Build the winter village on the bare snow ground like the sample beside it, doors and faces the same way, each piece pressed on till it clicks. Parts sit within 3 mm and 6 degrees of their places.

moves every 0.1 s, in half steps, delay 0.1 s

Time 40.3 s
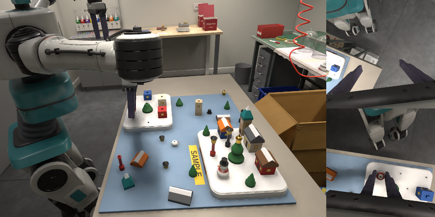C530 R464601422488599500499500600029e487524349 L420552526500600500445500584128e351496555

R500512500
R500512500
R500512500
R500514500
R500516500
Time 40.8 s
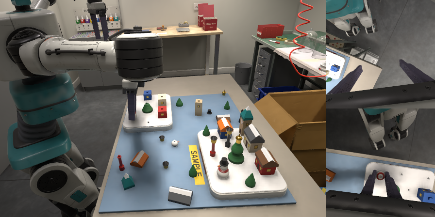C530 R464604422488599500499500600029e487524350 L420552526500600500445500584128e351497554

R500514500
R500518500
R500520500
hold
hold
R500510500
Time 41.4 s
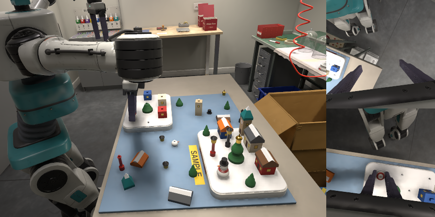C530 R464605422488599500499500600029e488525350 L419552526500600500445500584128e351497554

R500502500500500500511
R500500500
hold
hold
hold
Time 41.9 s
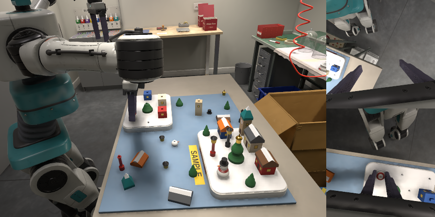C530 R464605422488599500499500600040e488525350 L420552526500600500445500584128e351497554

hold
R499496499
R500476500
R504454496
R520448475
